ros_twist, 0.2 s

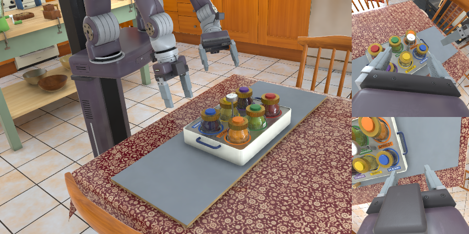R 402 -340 202, 21 -9 -97, -40 -92 -1, 72. L 480 -140 244, 42 -71 -57, -86 -51 -1, 94. Base. Camera 796 -1200 660, -38 79 -48, 92 38 -10

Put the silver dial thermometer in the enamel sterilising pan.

right_twist: {linear: {x: 0.000, y: 0.002, z: 0.001}, angular: {x: 0.00, y: 0.00, z: 0.00}}
right_gripper: {position: 0.072}
left_twist: {linear: {x: -0.048, y: 0.081, z: 0.055}, angular: {x: 0.00, y: 0.00, z: 0.00}}
left_gripper: {position: 0.094}
cmd_vel: {linear: {x: 0.000, y: 0.000}, angular: {z: 0.00}}
